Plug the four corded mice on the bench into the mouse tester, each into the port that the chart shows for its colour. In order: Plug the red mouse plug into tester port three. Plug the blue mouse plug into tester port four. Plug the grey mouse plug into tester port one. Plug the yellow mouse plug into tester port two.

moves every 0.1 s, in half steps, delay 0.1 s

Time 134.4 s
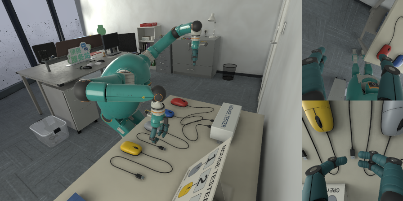C529 R501631393498600498554503584023t500480629i512520631m488519631e428564398 L572585544500600501475501403126t500575645i512426647m488426647e547542613

R500516500
hold
hold
R500502500t500499500i500501500m500501500
R503510499t500498500i500502500m500502500
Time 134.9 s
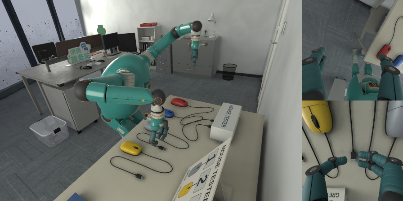C529 R501634393498600497554503584023t500480629i512520631m488519631e427564398 L572585544500600501475501403126t500575645i512426647m488426647e547542613

R503518499
R503528499
R503534499m500501500
R503532499
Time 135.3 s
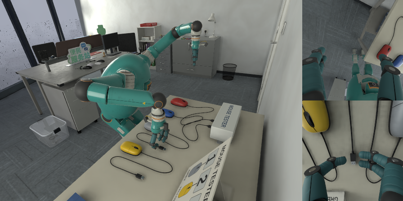C529 R501638393498600497554503584027t500478629i512521631m488521631e429563398 L572585544500600501475501403126t500575645i512426647m488426647e547542613

R500526500
R500518500
R500510500
R500504500
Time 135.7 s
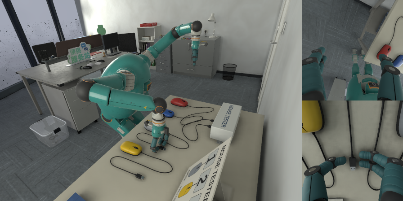C529 R501643393498600497554503584027t500478629i512522631m488521631e430563397 L572585544500600501475501403126t500575645i512426647m488426647e547542613

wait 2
Rt500505500i500495500m500495500
hold
Rt500505500i500495500
Rt500503500i500495500m500495500
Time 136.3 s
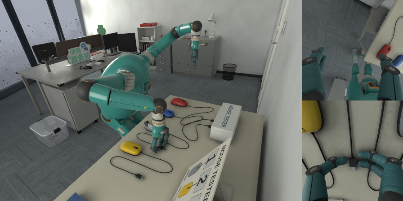C529 R501644393498600497554503584021t500481629i512519631m488518630e430563397 L572586544500600501475501403126t500575645i512426647m488426647e547542613

Rt500502500i500495500m500495500
Rt500502500i500495500
Rt500503500i500495500m500495500
Rt500499500i500495500m500501500
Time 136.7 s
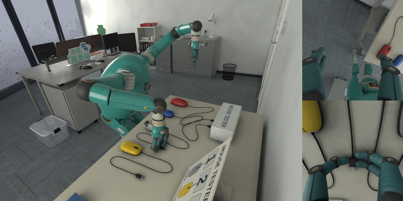C529 R501644393498600497554503584013t500484630i512513631m488514630e430563397 L572585544500600501475501403126t500575645i512426647m488426647e547542613

Ri500495500
Ri500495500
Ri500495500
Rt500507497i500497498m500495498
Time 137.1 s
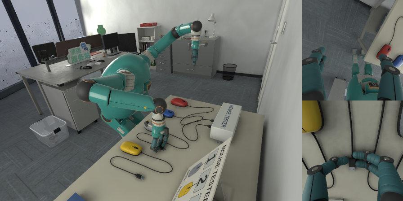C529 R501644393498600497554503584011t500483630i512508631m488514630e430563397 L572585544500600501475501403126t500575645i512426647m488426647e547542613

R500502500500498500500t500512494i500495495m500492496
Rt500511495i500495496m500492497
R500496500t500510495i500493496m500491497
R500488500t500510495i500492496m500491496
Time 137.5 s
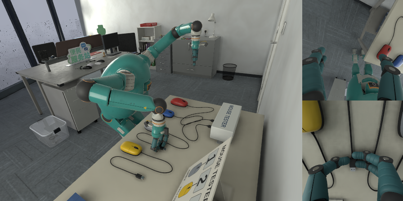C529 R501644393498600497553503585007t500486629i512507630m488513630e430563397 L572585544500600501475501403126t500575645i512426647m488426647e547542613

R500476500t500511494i500491495m500490495
R500464500
R502446501t500512493i500490494m500489494e489506502
R505430504
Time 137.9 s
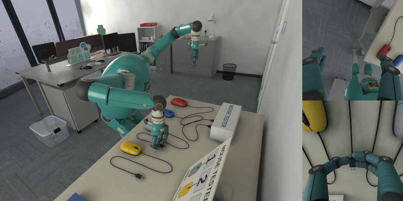C529 R501639393498600497553503585007t500486629i512507631m488513631e429563398 L572586544500600501475501403126t500575645i512426647m488426647e547542613

R520426516
R539430534t500514492i500489493m500487494
R558448552t500515491i500488493m500486493
R572472565
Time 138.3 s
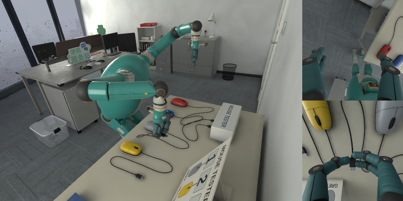C529 R505624396499600497553503585007t500486629i512507631m488513631e431564397 L572585544500600501475501403126t500575645i512426647m488426647e547542613

R576492571502500501500i500487492
R578498570503500499500
R578500570
R578502572503500499500
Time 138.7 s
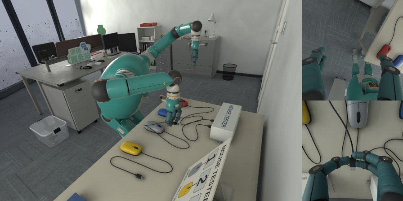C529 R521620411498600498553503585007t500486629i512507631m488513631e449563393 L572585544500600501475501403126t500575645i512426647m488426647e547542613

R578502572e597498509
R578502572
R576500571503498499500
R578500572
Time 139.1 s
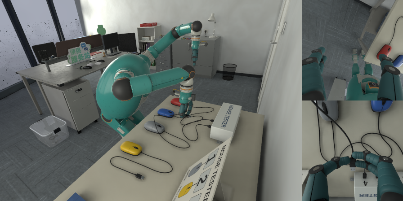C529 R538620427498600499553502585007t500486629i512507631m488513631e471563395 L572586544500600501475501403126t500575645i512426647m488426647e547542613

R578500572
R578500572501500496500
R576500571e581498545
R576500569503500499500e582496554
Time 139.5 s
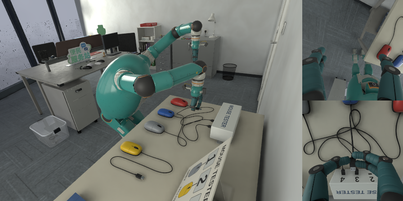C529 R555620442499600500552500585007t500486629i512507631m488513631e492565402 L572585544500600501475501403126t500575645i512426647m488426647e547542613

R579506568503500499500
R580518564
R572534548
R554552520501498498500
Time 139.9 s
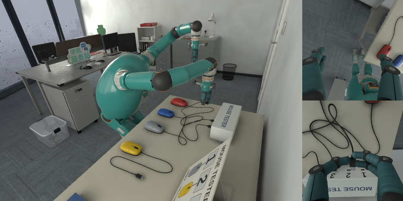C529 R572621457499600502552499585007t500486629i512507631m488513631e510566415 L572586544500600501475501403126t500575645i512426647m488426647e547542613

R539558500
R528552489501500498500
R521538489
R514520490
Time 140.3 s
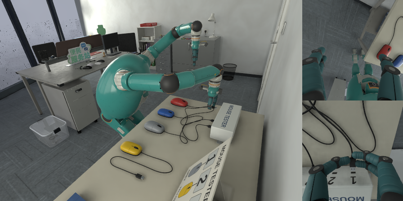C529 R581632459499600502552498586007t500486629i512507631m488513631e516572420 L572586544500600501475501403126t500575645i512426647m488426647e547542613

R508508495
hold
hold
R500500500
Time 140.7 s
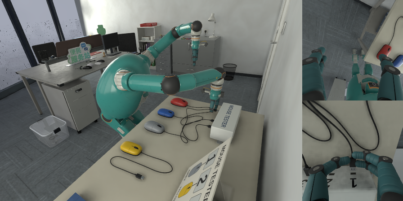C529 R584635457500600502552498586007t500486629i512507631m488513631e517574421 L572585544500600501475501403126t500575645i512426647m488426647e547542613

hold
R503498499497500501500
R505496498494502504500
R508496496494502504500
R508500496
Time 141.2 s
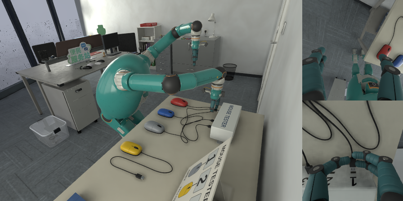C529 R584635457498600500553501585007t500486629i512507631m488513631e518574422 L572585544500600501475501403126t500575645i512426647m488426647e547542613

R508500496e507492509
R508500496e502494505
R508498496
R506500496
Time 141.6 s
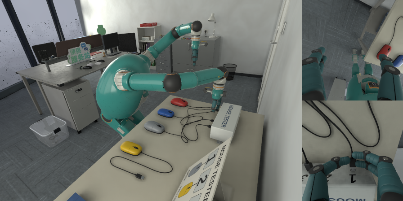C529 R586635456498600499553502585007t500486629i512507631m488513631e520573424 L572586544500600501475501403126t500575645i512426647m488426647e547542613

hold
R503500499
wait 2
R506500496
R509500493
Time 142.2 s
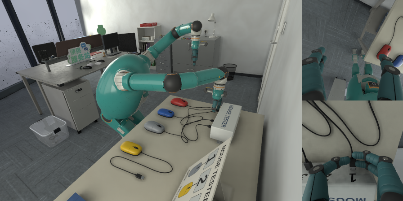C529 R586635456497600499553502585007t500486629i512507631m488513631e520573424 L572585544500600501475501403126t500575645i512426647m488426647e547542613

R512500492
R514500492
R514500490
R517500489
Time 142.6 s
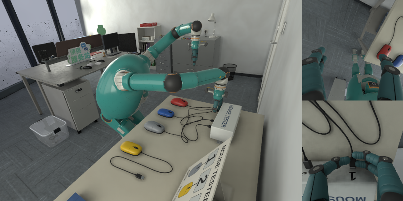C529 R588635455497600499552502585007t500486630i512507631m488513631e521574425 L572585545500600501475501403126t500575645i512426647m488426647e547542613

R515500489
hold
hold
R503500497
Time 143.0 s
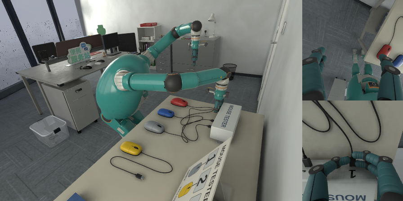C529 R589635455497600499552502585007t500486630i512507631m488513631e521574426 L572585545500600501475501403126t500575645i512426647m488426647e547542613

R497500501
hold
R497500501
hold
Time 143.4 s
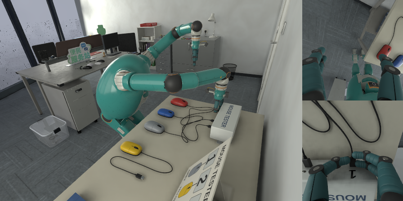C529 R588635455498600499553502585007t500486630i512507631m488513631e521574425 L572586544500600501475501403126t500575645i512426647m488426647e547542613

hold
Rt500514491i500489493m500487493
Rt500506496i500498496m500495496
Rt500497499i500509499m500504499
Rt500493500i500511499m500507499
Rt500492500i500513500m500507499
Rt500494501i500507501m500505500
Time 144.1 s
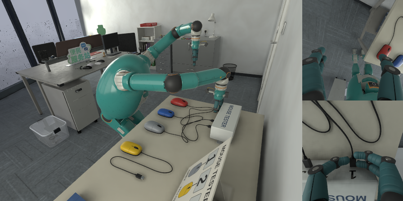C529 R588635455498600499553502585013t500484629i512512630m488516630e521574425 L572585544500600501475501403126t500575645i512426647m488426647e547542613

Rt500498500m500502500
hold
R498494499t500501500m500499500
R495484502
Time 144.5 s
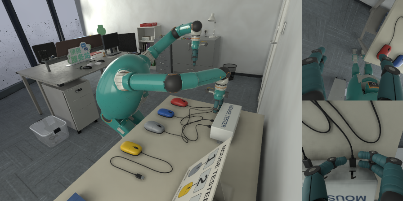C529 R588635455498600499553502585024t500479629i512520631m488520630e521574425 L572586544500600501475501403126t500575645i512426647m488426647e547542613

R490468505
R480454503
R464450488
R443454464e453470450
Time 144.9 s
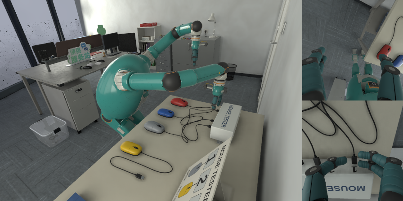C529 R585627455498600499553502585023t500479629i512520631m488519630e519571424 L572586544500600501475501403126t500575645i512426647m488426647e547542613

R426470442e435474435
R419486431e425484431
R417502424499498502500e417496432
R420500423e414494440
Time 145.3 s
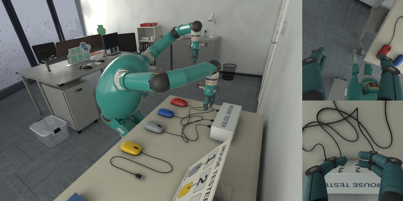C529 R569622443498600499552502585023t500479629i512520631m488519630e505566411 L572586544500600501475501403126t500575645i512426647m488426647e547542613

R418502422
R418502422499498502500
R420502423
R419500425
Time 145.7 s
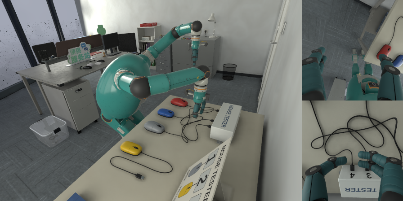C529 R552622426498600498551502586023t500479629i512520631m488519630e486565399 L572585544500600501475501403126t500575645i512426647m488426647e547542613

R419500425499498502500
R419502425
R418502422500498500500
R419500425
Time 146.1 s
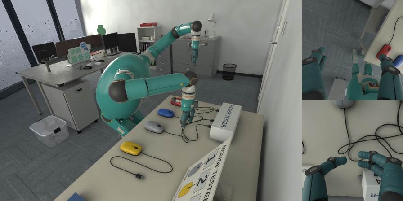C529 R534623409498600498550503586023t500479629i512520631m488519630e465565393 L572586544500600501475501403126t500575645i512426647m488426647e547542613

R419500425
R419502425499498502500
R418502422
R420500423e424502514
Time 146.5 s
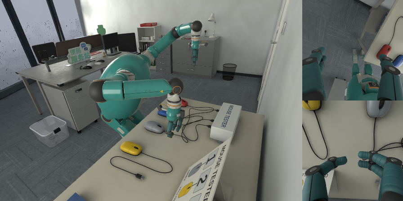C529 R516623393498600498549503587023t500479629i512520631m488519630e444563394 L572586544500600501475501403126t500575645i512426647m488426647e547542613

R419500425500498500500e430504516
R421502425e435502518
R418502422e444500519
R420502423497498501500e452500518
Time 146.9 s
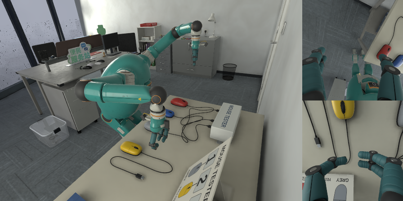C529 R499624377499600498548502588023t500479629i512520631m488519630e429563398 L572585544500600501475501403126t500575645i512426647m488426647e547542613

R419502425e457500518
R421506425500498500500e467500515
R432518436500498500500e474504512
R449534453
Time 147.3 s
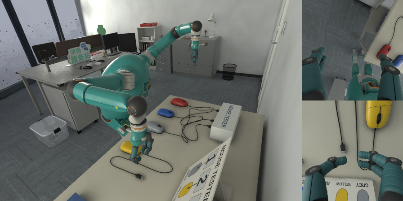C529 R482625360499600498547502588023t500479629i512520631m488519630e420564401 L572586544500600501475501403126t500575645i512426647m488426647e547542613

R470542472
R488538487
R499526497
R500512500
